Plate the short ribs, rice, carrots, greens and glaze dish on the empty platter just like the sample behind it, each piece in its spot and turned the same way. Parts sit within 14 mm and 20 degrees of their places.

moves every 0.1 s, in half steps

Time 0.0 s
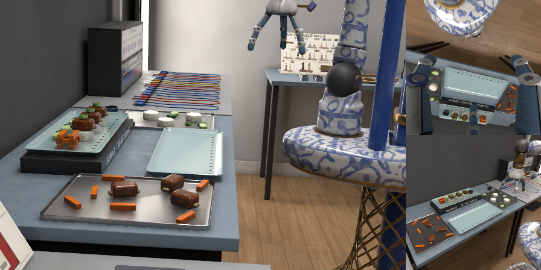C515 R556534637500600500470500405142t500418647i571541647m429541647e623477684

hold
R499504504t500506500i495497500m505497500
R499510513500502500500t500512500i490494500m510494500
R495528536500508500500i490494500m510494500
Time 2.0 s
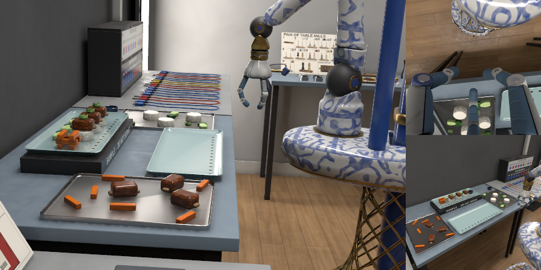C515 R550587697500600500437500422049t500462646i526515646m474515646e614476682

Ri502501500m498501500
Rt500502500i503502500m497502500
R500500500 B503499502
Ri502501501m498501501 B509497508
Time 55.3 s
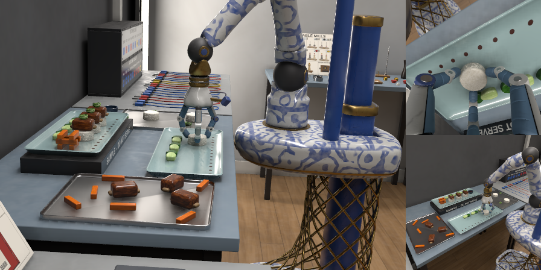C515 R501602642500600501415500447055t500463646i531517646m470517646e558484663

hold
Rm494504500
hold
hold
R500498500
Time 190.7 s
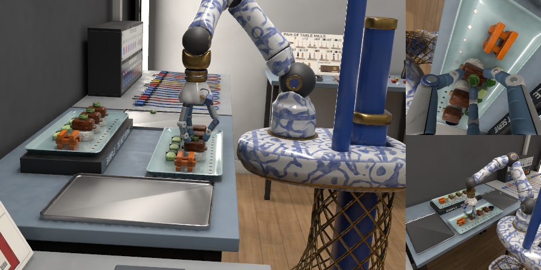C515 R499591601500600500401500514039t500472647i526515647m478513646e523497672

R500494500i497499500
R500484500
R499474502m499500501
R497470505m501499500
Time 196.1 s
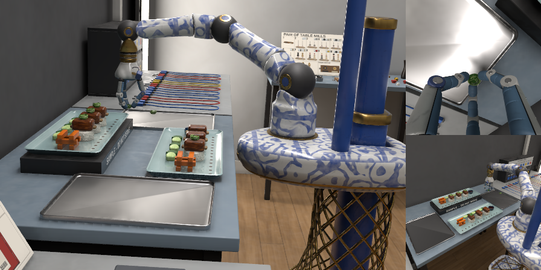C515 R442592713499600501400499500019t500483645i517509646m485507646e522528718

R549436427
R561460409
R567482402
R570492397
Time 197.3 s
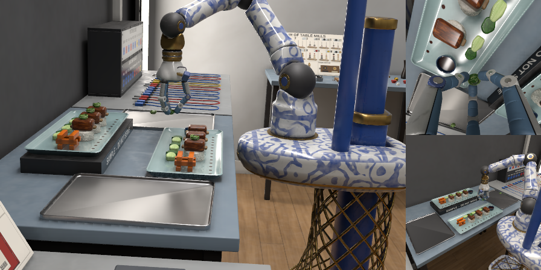C515 R482585651499600501400499500019t500483645i517509646m485507646e538499705

R569498395e494476454
R570498397499502498500e493476448
R564498405e491480449
R554500415e490484453
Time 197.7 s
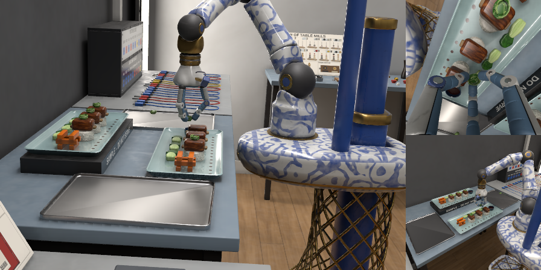C515 R496585630500600501400500501019t500483645i517509646m485507646e537493695

R541500435e492490463
R525500462e494494479
R512498482e498498492
Re498500501
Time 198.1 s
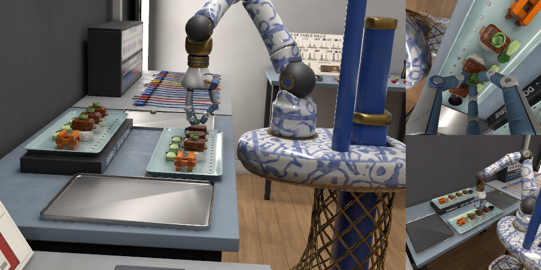C515 R500585622500600500400500501019t500483645i517509646m485507646e536492689

hold
R500500500
hold
R500504500
R499512498
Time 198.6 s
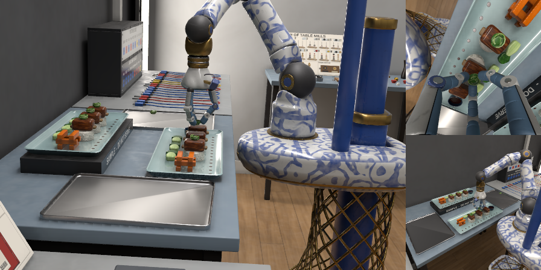C515 R500585622500600500400500501019t500483645i517509646m485507646e536492689

R499520498
R502524499
R502522499
R500516500
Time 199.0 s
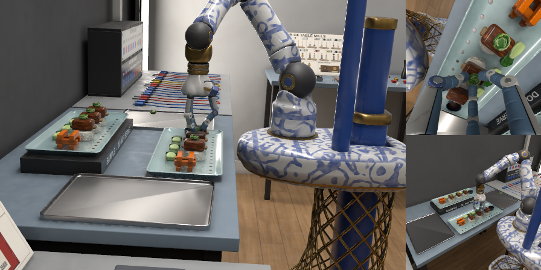C515 R501590622500600500400500500019t500483645i517509646m485507646e534493688

hold
R500502500
Rt500503499
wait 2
Rt500501500i497499499m504499499
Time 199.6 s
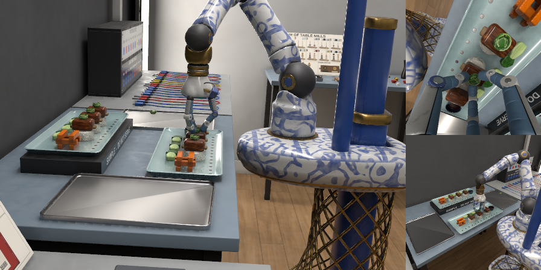C515 R500590622500600500400500500019t500483645i517509646m485507646e533493688

Rt500499500i499500500m500499500
Ri501500500m499500500
Rt500498500i501501500m498501500
Rt500498500i502501500m498502500
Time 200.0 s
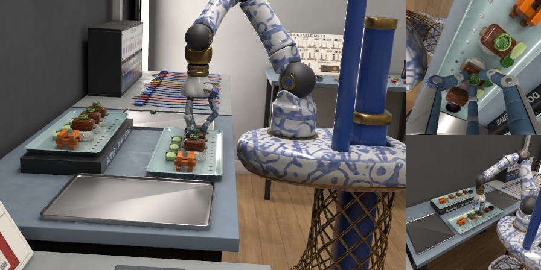C515 R500590622500600500400500500023t500481646i519509646m484508646e533493688

Rt500497500i502502500m498502500
Rt500495500i505503500m493505500
Rt500495500i503503500m493506500
Rt500496500m493505500
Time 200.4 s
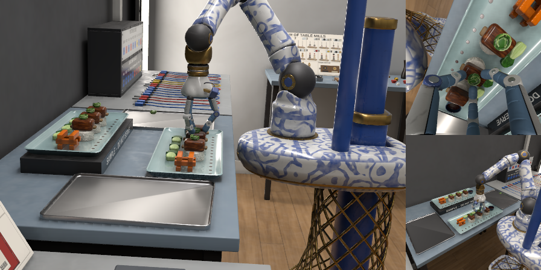C515 R500590622500600500400500500034t500476646i522512646m478512646e533493688

Rm495504500
Rt500498501
Rm501500501
R500494500m502499500
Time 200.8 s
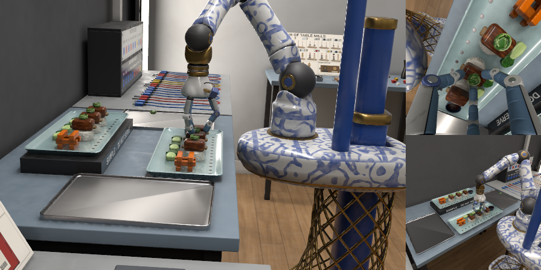C515 R500590622500600500400500500038t500473647i522513646m475515647e533493688

R500484500
R499476502
R497472505
R492476519500496500500
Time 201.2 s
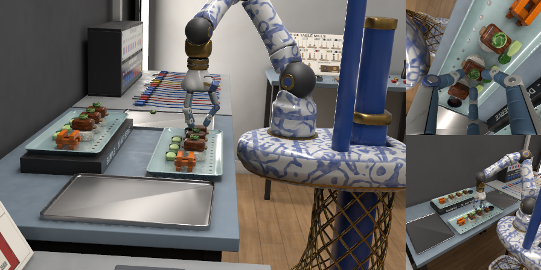C515 R500585623500600500400500500037t500473647i522513646m477514646e535492689

R486488541500494500500e513506534
R475496571500492500500e516514554
R465500596500490500500e522520569
R461500610500490500500e528524573
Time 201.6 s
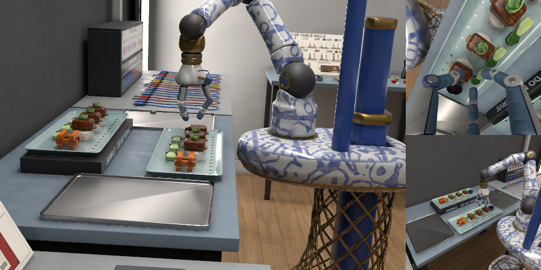C515 R495585639500600500400500494037t500473647i522513646m477514646e539494699

R458500616500488500500e529528571
R456500617501488502500e529530565
R457500619502488501500e528530559
R456500617502488501500e524532552
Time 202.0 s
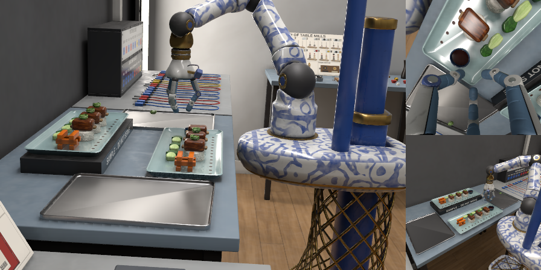C515 R486584664500600500401500485037t500473647i522513646m477514646e546501714

R458500615502488499500e519532547
R457500619500488500500e516534543
R456500617502488501500e512534538
R455502619502486501500
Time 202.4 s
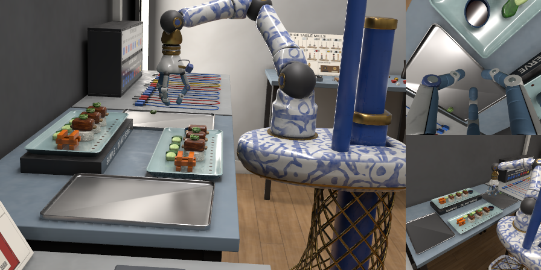C515 R477584689500600500403500477037t500473647i522513646m477514646e550508724

R456502617502486499500
R454502617502488499500
R454500617502488501500
R456502617502488501500
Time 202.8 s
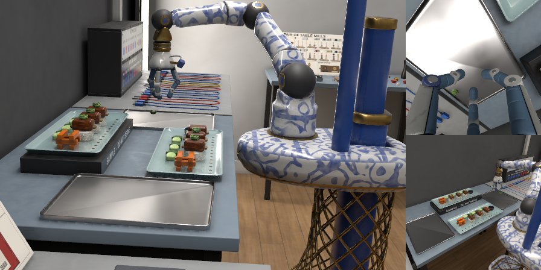C515 R469584714500600499405500468037t500473647i522513646m477514646e549516729

R456502617502488501500
R457512611501488502500
R463526595502490501500
R471532572502492501500
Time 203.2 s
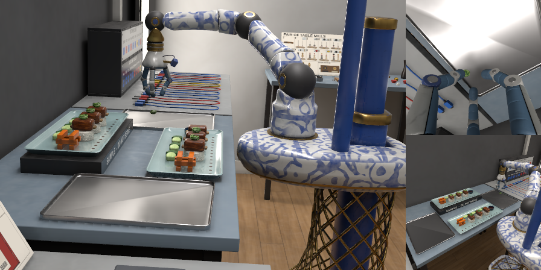C515 R462587736500600499408500460037t500473647i522513646m477514646e543525732

R482528542
R491518519
hold
hold
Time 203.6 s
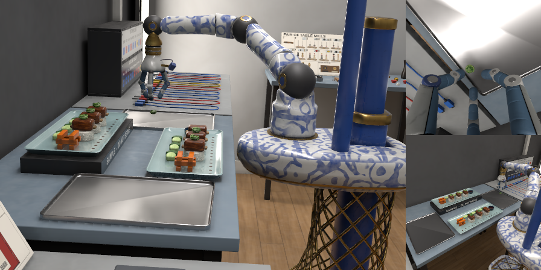C515 R460591740500600500409500459037t500473647i522513646m477514646e541528732

hold
hold
R501514502
R499530504
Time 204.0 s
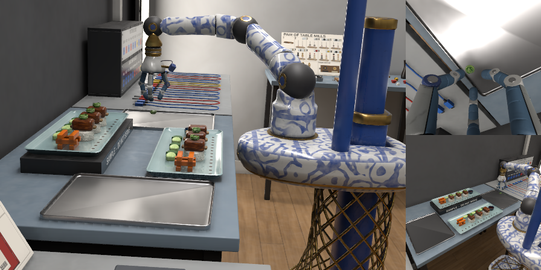C515 R460592741499600500409500459037t500473647i522513646m477514646e541529732

R499540504
R501542502
R500540500
R502536499
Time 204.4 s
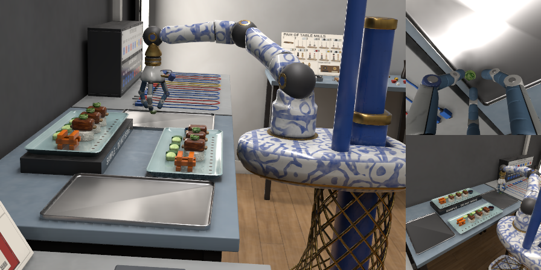C515 R460601741500600500409500459037t500473647i522513646m477514646e541532734

R499528498
R500518500
R500508500
hold
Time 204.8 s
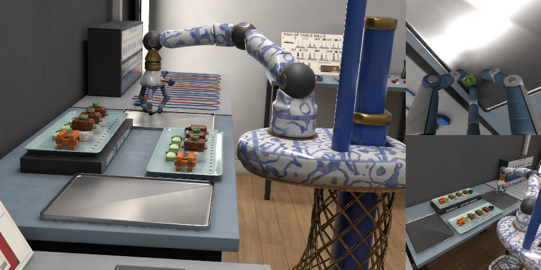C515 R460604741500600500409500459037t500473647i522513646m477514646e540534734

R500500500
R500500500
Rt500503500i498499501m502499501
Rt500505500i494496501m507496501
Rt500505500i496498500m508495500
Rt500505500i495497500m505497500
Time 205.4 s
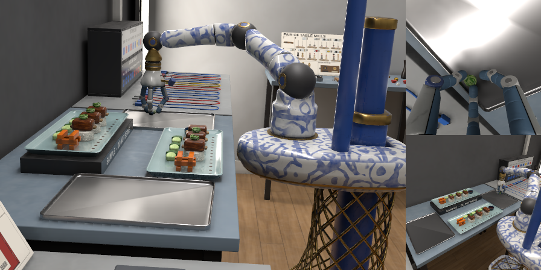C515 R460604741499600500409500459026t500478647i518510647m482510647e541534734

Rt500505500i496498500m504497500
Rt500503499i496498499m503498499
Rt500505497i493496496m508495496
hold
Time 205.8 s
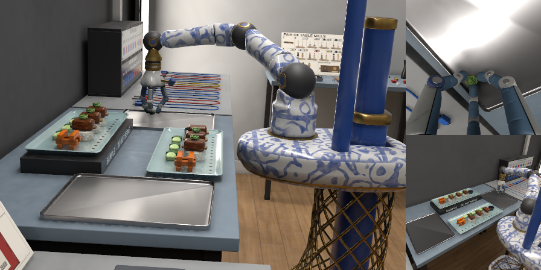C515 R460604741499600500409500459020t500480646i513507645m485510646e541534734

R500500500t500507497i494497497m508494496
R500490500i496498499m506493497
R499476498t500506498
R504450491
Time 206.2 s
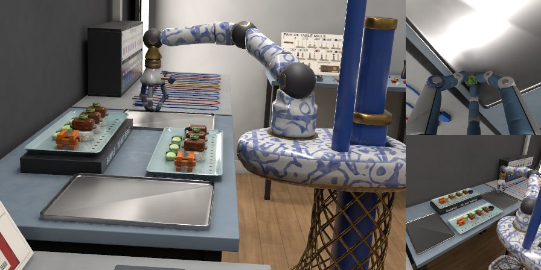C515 R460601741499600500409500459018t500480646i512507645m485510646e541533734

R511428479
R522420449e522454490
R534428419e530450490
R545454397499500498500e535452491
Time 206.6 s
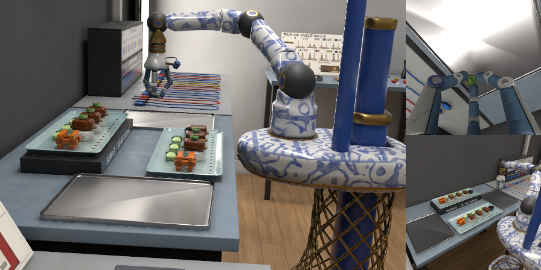C515 R465586728499600501409500459018t500480646i512507645m485510646e546524732

R550478385m505492497
R551492381
R553496380
R553498379
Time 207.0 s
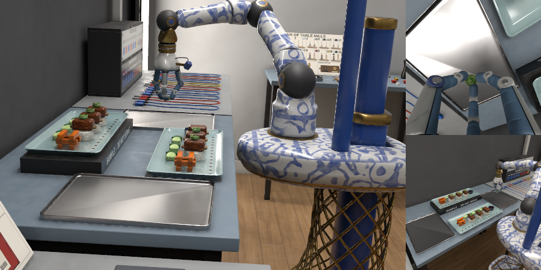C515 R475585703499600501409500459018t500480646i511507645m485509647e552514729

R553500379499500498500e505470480
R553500379
R553500380
R553500379
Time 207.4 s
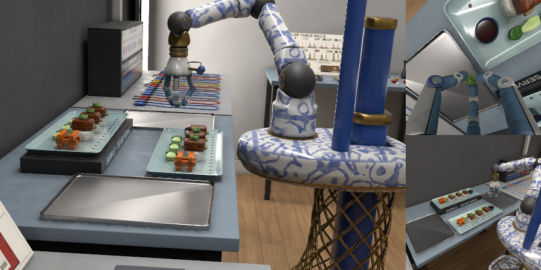C515 R486585678500600502409500459018t500480646i511507645m485509647e552507723

R551498379e480472464
R551498379e473474460
R550500383e469474452
R546500393e470476450
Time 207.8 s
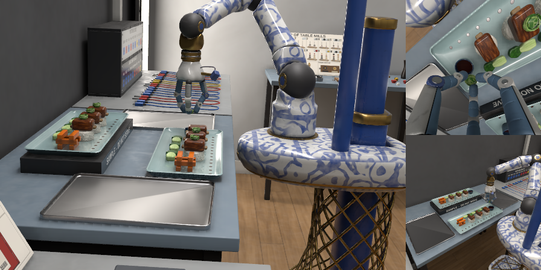C515 R496585653500600501409500459018t500480646i511507645m485509647e547500714

R541500404e473480451
R527500437e481488468
R514500465e487494483
R505500486e495500495
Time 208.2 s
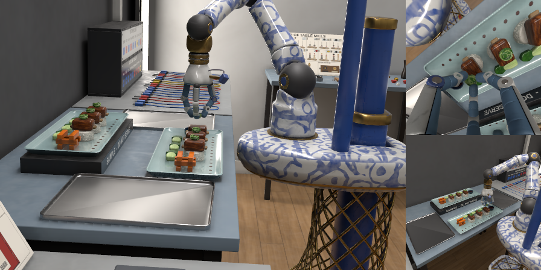C515 R501585641500600501409500459018t500480646i511507645m485509647e543497706

Re498502501
hold
hold
R502506501
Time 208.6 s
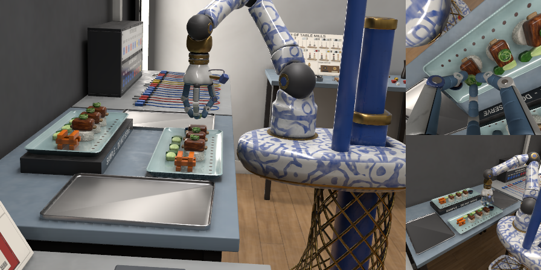C515 R501585641500600500409500459018t500480646i511507645m485509647e542497706

R502514501
R502520501
R500520500
R500516500
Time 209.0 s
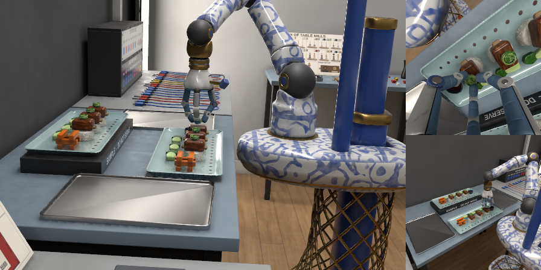C515 R501589641500600500409500459018t500480646i511507645m485509647e541497706

R500510500t500506498i498498499
R500506500
hold
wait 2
Rt500503499i499499499m503496498
